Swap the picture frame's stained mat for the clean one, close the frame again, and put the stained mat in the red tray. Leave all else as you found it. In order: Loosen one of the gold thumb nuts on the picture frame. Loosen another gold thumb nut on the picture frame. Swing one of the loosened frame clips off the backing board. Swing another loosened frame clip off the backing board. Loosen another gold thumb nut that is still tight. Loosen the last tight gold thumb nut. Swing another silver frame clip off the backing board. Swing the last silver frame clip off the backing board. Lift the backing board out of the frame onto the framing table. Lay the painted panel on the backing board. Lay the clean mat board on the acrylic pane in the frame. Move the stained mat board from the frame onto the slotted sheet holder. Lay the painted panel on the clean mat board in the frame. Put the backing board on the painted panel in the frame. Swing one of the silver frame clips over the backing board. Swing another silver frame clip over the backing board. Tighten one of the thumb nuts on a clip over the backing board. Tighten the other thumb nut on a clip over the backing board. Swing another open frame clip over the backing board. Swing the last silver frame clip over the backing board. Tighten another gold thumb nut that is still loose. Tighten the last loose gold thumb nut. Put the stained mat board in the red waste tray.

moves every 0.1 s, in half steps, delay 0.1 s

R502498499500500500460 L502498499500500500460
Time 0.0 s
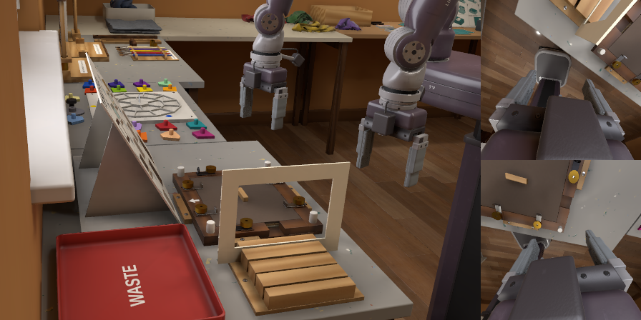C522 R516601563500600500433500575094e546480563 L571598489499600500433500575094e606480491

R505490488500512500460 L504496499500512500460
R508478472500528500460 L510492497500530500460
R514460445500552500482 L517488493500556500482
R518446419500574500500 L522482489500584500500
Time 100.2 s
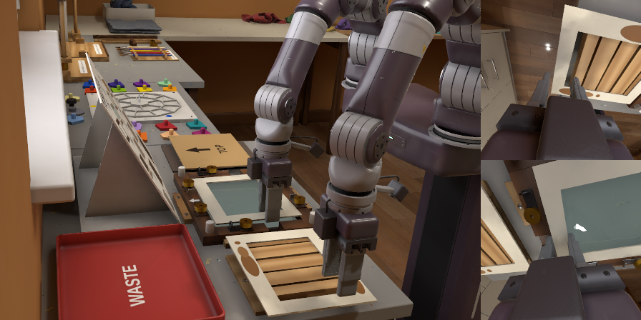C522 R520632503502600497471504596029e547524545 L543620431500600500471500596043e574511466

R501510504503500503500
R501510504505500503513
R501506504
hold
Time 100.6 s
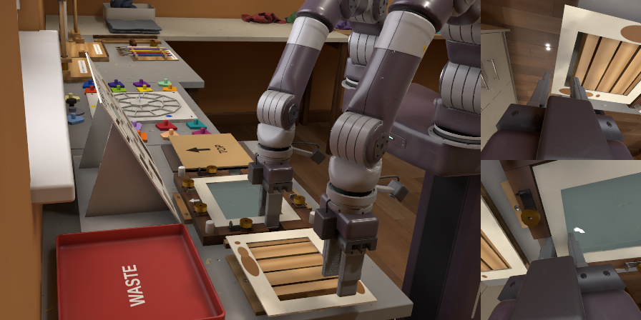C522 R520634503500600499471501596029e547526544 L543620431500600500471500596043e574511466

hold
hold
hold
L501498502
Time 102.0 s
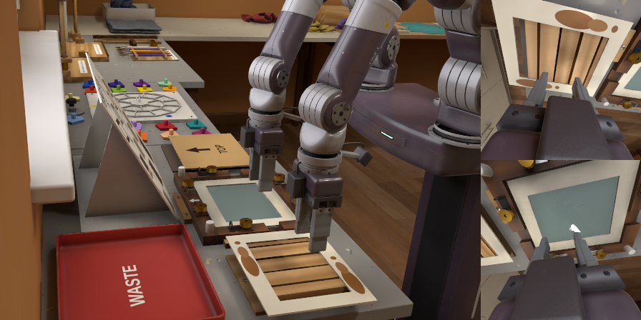C522 R515621522500600498471502596050e546511558 L534618462500600500471500596051e568504484

R468500617493500498500 L462500632511500503500
R468498617493500498500 L462500632512500505500
R466498618491500497500 L462500632514500504500
R466500618491502497500 L460500632514500504500
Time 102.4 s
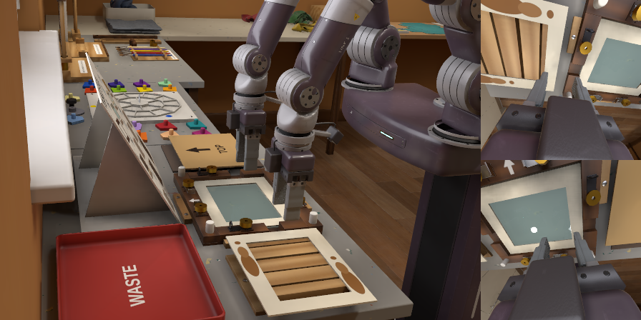C522 R508621547502600493470508595050e541506573 L525618489498600506471494596051e564503497

R468500617491502497500 L460500632514500504500
R467500615491500497500 L460500630514500506500
R467500615491500497500 L460500630513500506500
R467500615491500497500 L458500631512500505500
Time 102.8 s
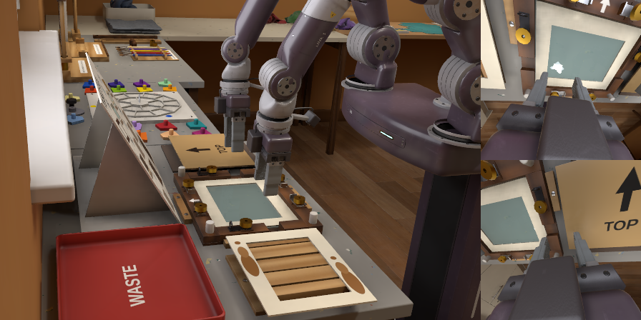C522 R500621571505599484471517594050e535505589 L517619517496599515471485595051e560505510

R467498615493500498500 L460502632511500503500
R466500616496500499500 L460504630509500503500
R466502616497500499500 L461508628508500504500
R467508613 L462514625
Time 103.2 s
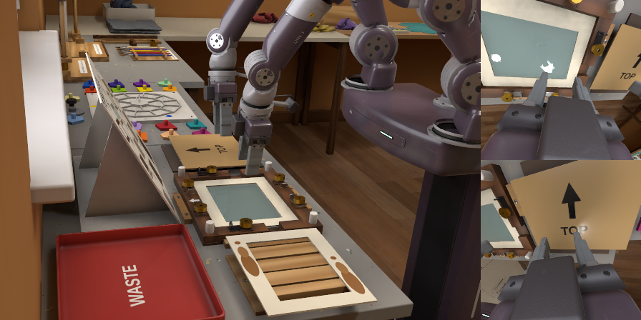C522 R493620595507597477472524593050e531508605 L508619544494598520472479594051e555510523

R470522604500500500500 L465524614
R475532586 L472530595
R485528557 L481526565
R493518532 L489516537
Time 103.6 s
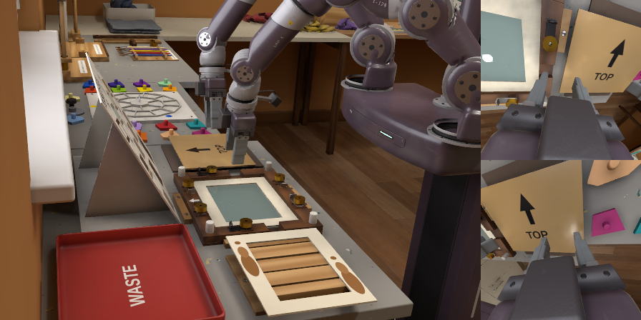C522 R486625617508597476472526593050e526516618 L501624568494597522472477593051e551519537

R498508513 L496506514
hold
hold
hold
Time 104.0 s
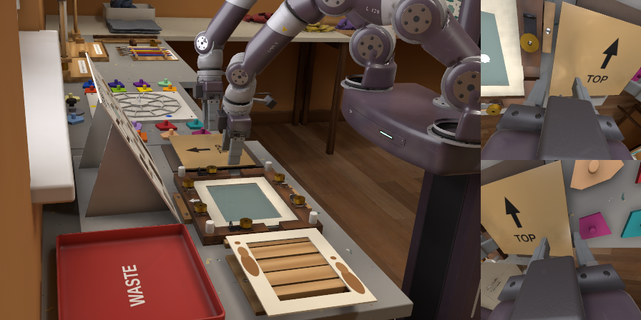C522 R485627621507597476472525593050e524519621 L499627573493597522472477593051e550523539

hold
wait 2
R503496497 L503498495
R503496495
hold
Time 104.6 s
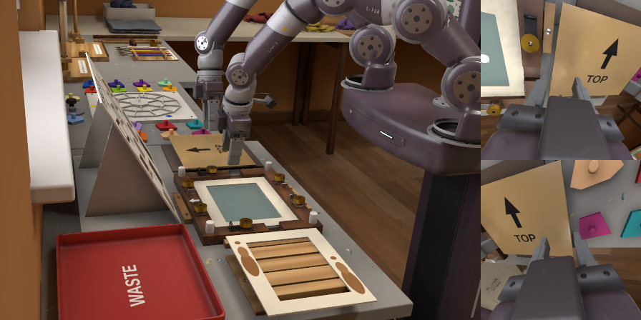C522 R485627621507597477472525593050e525518621 L499627573493597523472476593051e550523539

hold
R502498499
R502500499
R499504498 L501504502
R499512496 L499512504502500499500
R499516496 L500516506
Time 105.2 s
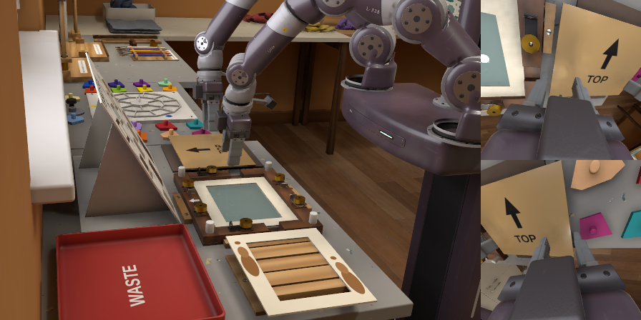C522 R485628621507597477472525593050e524519621 L499627573493597523472476593051e549523539

R501516496 L499518504
R503510495 L501512504
R504504492 L499504504
R505500490 L500500506
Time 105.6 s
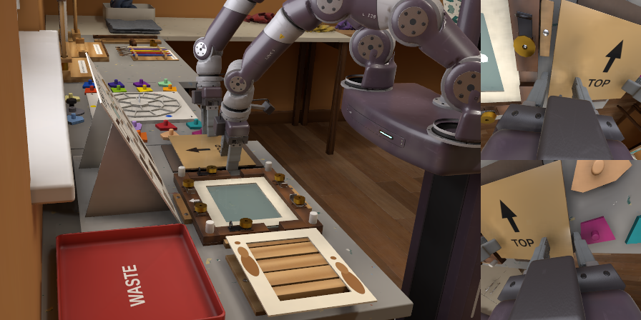C522 R485632620507597476472525593050e523521621 L499631575493597523472476593051e548526540

R505498490 L500498506
R506498492 L500496506
R506498492 L498496507
R506498492 L498496507
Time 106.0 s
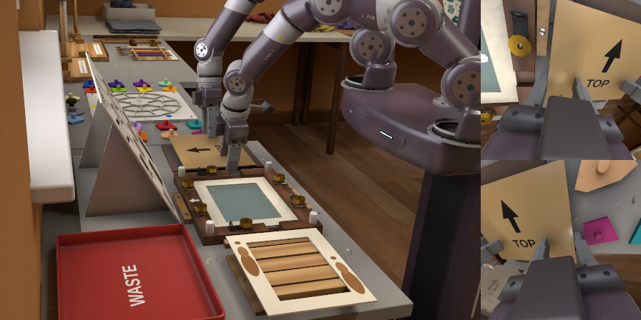C522 R485632619507597477472524593051e523521620 L498631576494597523472476593052e548527541

hold
hold
R506488492 L498484507
R507478489 L498472507
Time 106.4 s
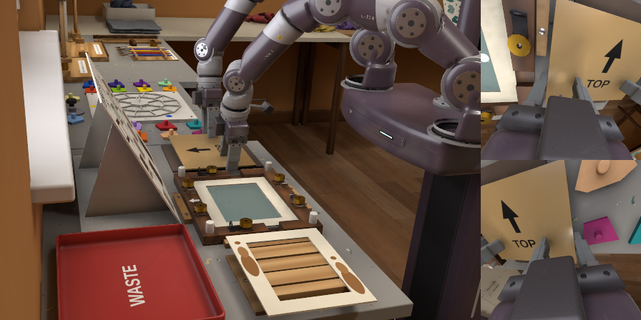C522 R485632619506597478472523593051e523521619 L498631576494597522472477593052e548527541

R510464486 L499458503
R512454477 L502450493
R518454457 L510450472
R525464433 L518460450
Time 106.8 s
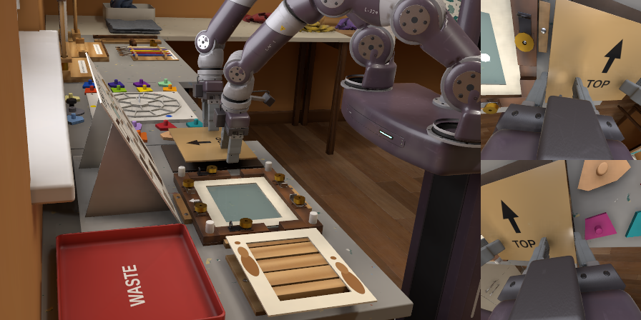C522 R485625618506597478472523593051e526516618 L499625575494597522472477593052e550522540

R529478419 L521474434
R531492412 L523488428
R533498412 L522494426
R533500412 L522496426
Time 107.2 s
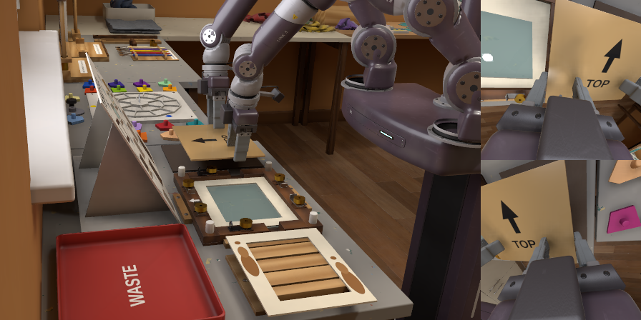C522 R489620604506597478472522593052e530510610 L503620560494597522472477593052e553514532

R533500412 L524496425
R532498410 L526496423
R532498410 L524496423
R533500412 L524498423
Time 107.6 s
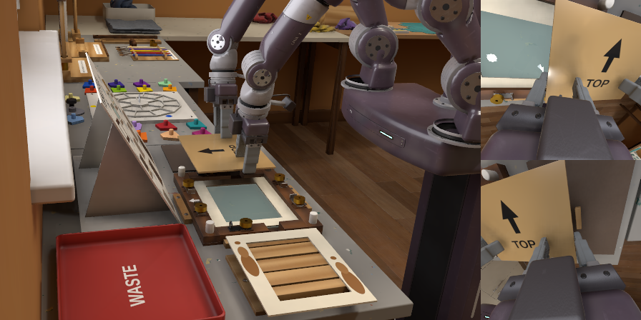C522 R495620587506597478472522593051e532507600 L509620543494597522472477593052e556510522

R531498412 L524498425
R531498412 L526498424
R531498412 L526498423
R531500412 L524500425
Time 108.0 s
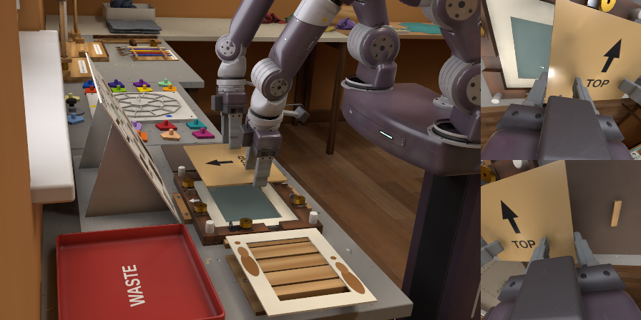C522 R500621569506597478472523593051e535506590 L514620526494597523472477593052e558507512

R528500418 L523500428
R524502425 L522504436
R520512443 L517512455
R513520462 L510518472
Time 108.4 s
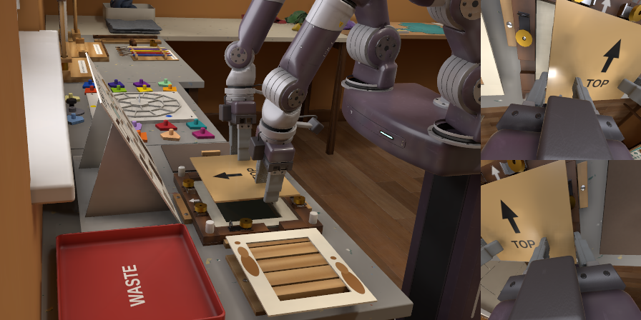C522 R505621553506597478472523593051e537507581 L519620510494597523472476593052e561507503

R508518479 L505518488
R505510488 L502514499
R503504495
hold
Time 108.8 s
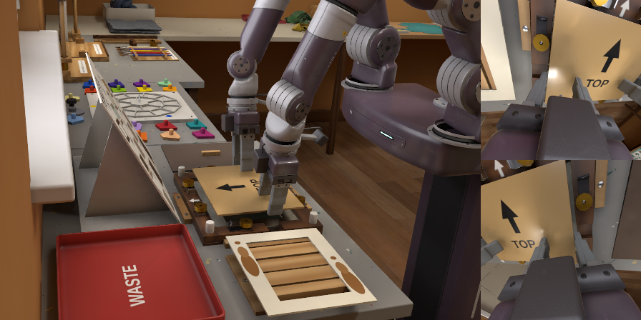C522 R507625549507597478472523593051e536510578 L520624505494597522472477593052e560509500

R503498495
L500498506
hold
hold
R503498495499500498500 L498498507504500499500
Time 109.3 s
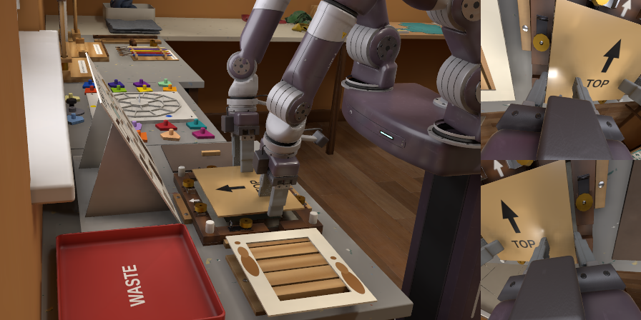C522 R507626549507597478472523593051e536510578 L520625505493597522472477593052e560509500

R499502498498500494500 L497500509505498494500
R499506498497500490500 L497502509504498492500
R501506496 L498504507503500495500
R503506495496500495500 L500502506501500497500
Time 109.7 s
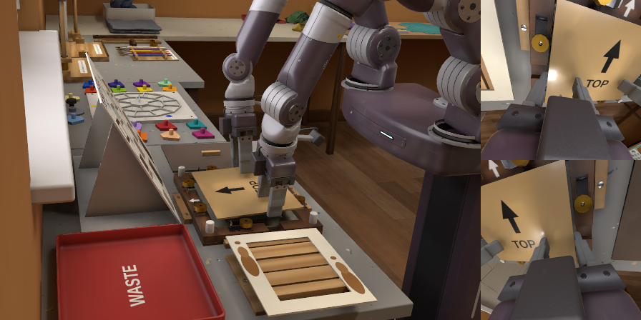C522 R506627549511597478473524593051e534511578 L520625506497597523470477593052e558510500

R505506494 L502504506
R503508495 L500508506
R503508495 L500508506
R501506496 L498506507
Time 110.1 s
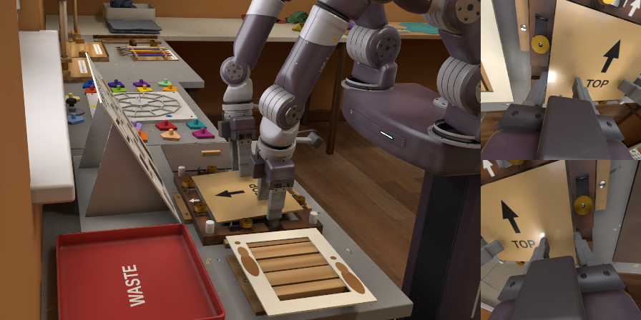C522 R507629549512597478473525593051e533513577 L520627506498597522470478593052e557511500

R499502496 L496502508
L496500508
R501498496
R501500496 L498500507
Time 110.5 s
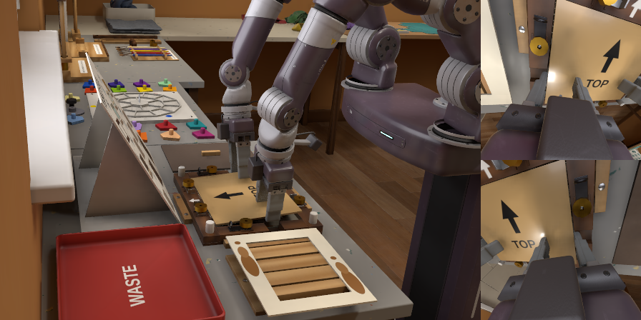C522 R506630549512597478473525593051e532514577 L519628506498597522470478593052e556512500

R501502496498500501500 L500504506503500503500
R503504495499500503500 L500508506
R505504494499500504500 L501510504502500506500
R503504495497500505500 L501510504
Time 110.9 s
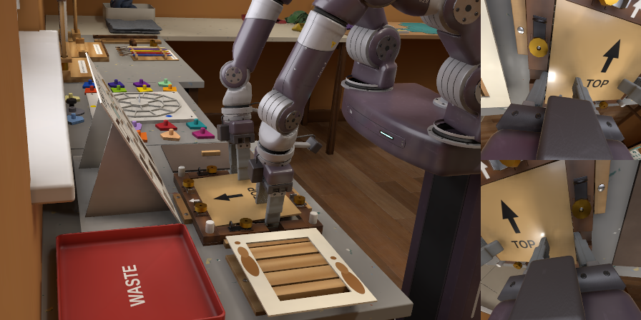C522 R506631549511597478473524593051e532515577 L519630506497597522470478593052e556513500

R503504495497500505500 L502510506504500505500
R503504495 L500506506504500505500
R505502494499500503500 L500504506
L500500506503500503500
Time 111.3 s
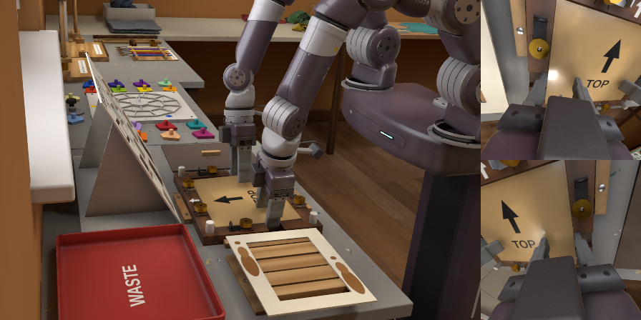C522 R506632549508597478472523593051e533515577 L519632506494597523471477593052e556515499

hold
L500498506
hold
hold
R502498499 L501498504
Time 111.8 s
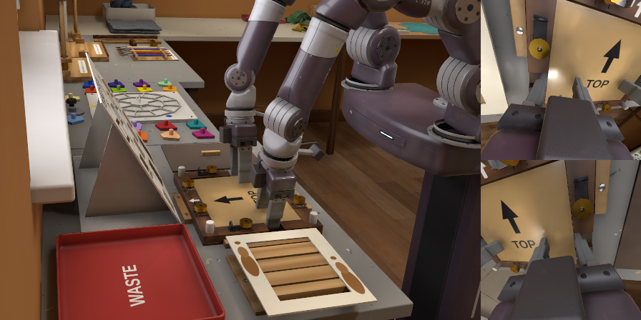C522 R506632549507598479472522593051e533515576 L520632506493597523471476593052e556515499

R501498504 L502498499
R500498506 L503496495
R499498509 L504496492
R498490507 L504490492
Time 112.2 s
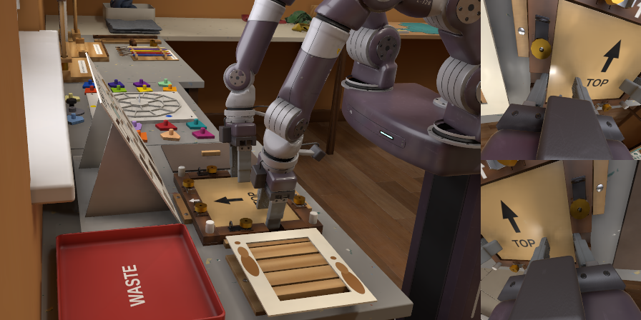C522 R506632550507597478472523593050e533515577 L520632505493597524471475593051e556515499

R500480506500500500497 L503480495500500500497
R491468526 L508468487486500494500
R477458560501500502497 L516456472463502489497
R461466590509500503500 L510448459459502490500
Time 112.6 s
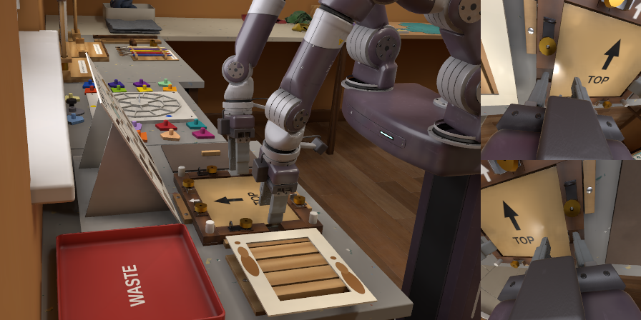C522 R504628554507597478472523593044e533512580 L521627502496598517471483594045e558511499

R454484607521500506497 L502450453473500494497
R452500612528500508500 L499462450
R452506612530500509500 L492474450
R456510604523500507500 L492482461
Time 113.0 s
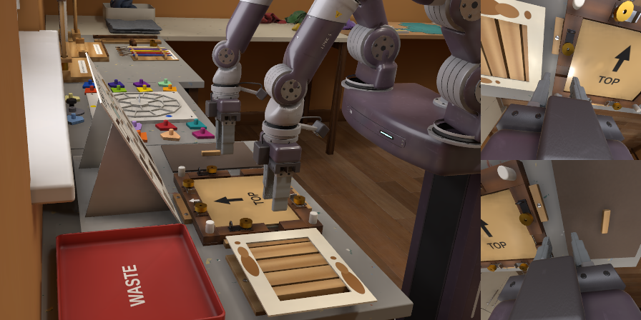C522 R494625577503600491471509595041e531509589 L521618492500600501471499596042e561504501

R461520590514500504500 L495490477
R471524568 L496494489
R482520542
R493510519
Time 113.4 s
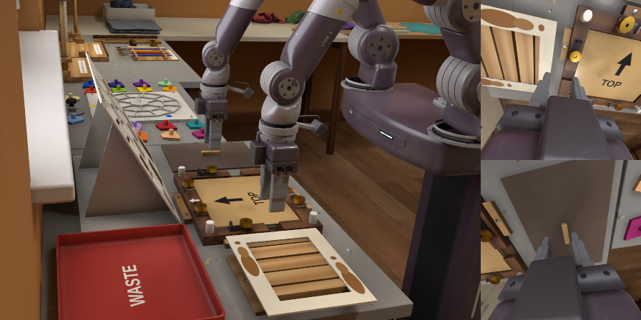C522 R487629594501600499471501596041e526513596 L520616488500600501471499596042e561504498

R500502506 L504500499
R503500501501500502500
hold
hold
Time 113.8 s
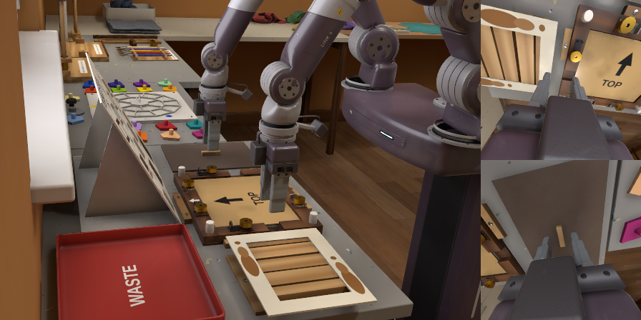C522 R486630595500600500471500596041e525514598 L520616488500600501471499596042e561504498

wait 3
L503498501
hold
hold
R502500499
R504514501
R505526503
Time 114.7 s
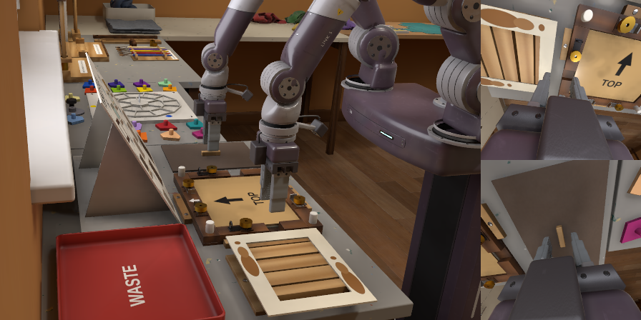C522 R486631595500600500471500596041e525514598 L520616488500600501471499596042e561504498

R505524503 L501500502
R503514501
hold
hold
